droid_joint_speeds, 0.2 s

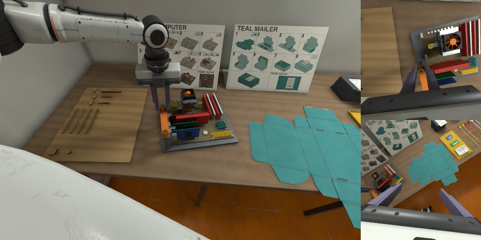R joints 120 56 -69 126 -72 107 -85, 369 -219 389, 42 3 -91, -34 -92 -19, 128. L joints 104 46 -111 95 98 -79 74, 489 255 119, 0 1 -100, 46 -89 -1, 28. Torso joints 385. Base. Camera 141 31 529, 59 26 -77, 40 -92 0

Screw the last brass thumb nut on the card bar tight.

[-0.01, 0.01, 0.00, 0.02, -0.01, -0.01, 0.00, 0.00, 0.10, -0.04, -0.15, -0.01, 0.08, 0.08, 2.05, 0.78, 0.005, 0.000, 0.000, 0.00]
